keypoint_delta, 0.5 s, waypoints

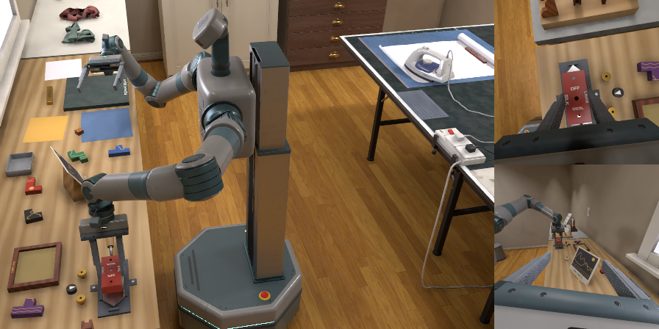R -548 934 1790, -5 23 -97, -99 11 8, 128. L -382 1154 1076, 6 96 -29, -98 0 -21, 54. Base. Camera 2016, 0 58 81, 100 -1 0

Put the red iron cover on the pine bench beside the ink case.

R500500500500500500500500500 L453434552506499501494499499 B500500500
